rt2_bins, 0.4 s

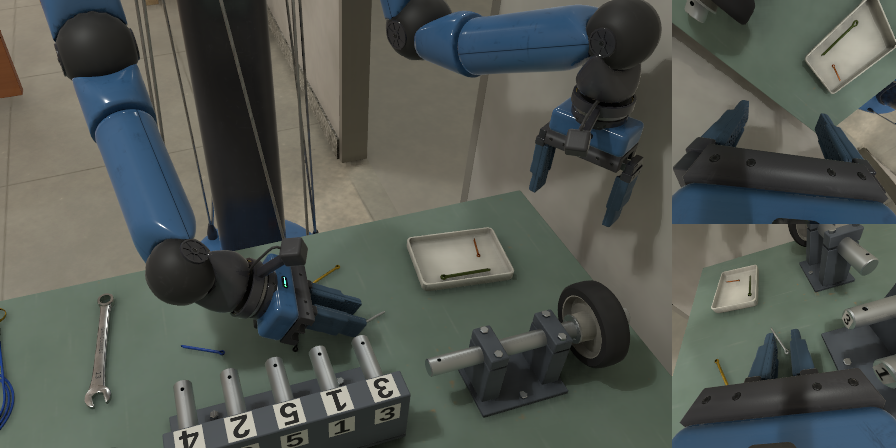R 559 124 31, -1 85 -53, 100 1 0, 22. L 479 434 117, 3 0 -100, -80 -60 -2, 94. Camera 1066 30 661, -73 11 -68, 16 99 -1

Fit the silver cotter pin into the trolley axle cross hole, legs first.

0 128 127 117 128 128 128 197 128 128 128 128 128 128 0
